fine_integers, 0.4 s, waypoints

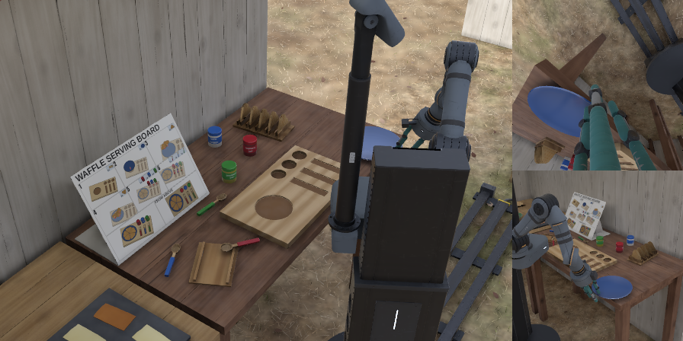R 522 -76 19, 21 36 -91, -47 -78 -42, 42. Base. Camera -1511 322 1468, 79 5 -61, 7 -100 0
52178,-7618,1859,-26229,7314,-1486,4204,0,0,0

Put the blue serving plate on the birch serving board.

52951,-6822,1127,-21823,6132,-2906,4204,-6,3,3
